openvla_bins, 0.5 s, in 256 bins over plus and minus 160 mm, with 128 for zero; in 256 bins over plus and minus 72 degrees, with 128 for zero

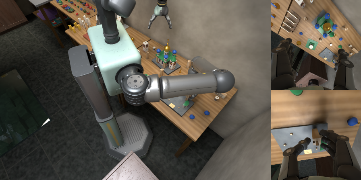R 393 36 1124, 12 62 78, 67 53 -53, 31, tips 0 -24 145, 23 20 146, 0 24 147, -23 21 146. L 175 -459 1083, 5 56 83, 98 15 -16, 126, tips 0 76 145, 23 -74 147, 0 -74 147, -23 -74 147. Base. Camera 1865, -5 -56 -82

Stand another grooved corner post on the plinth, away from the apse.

129 119 111 128 128 128 80 128 125 128 128 131 128 128 130 128 128 132 128 120 123 139 128 128 128 233 128 120 128 128 136 128 128 136 128 128 136 128 128 128 128
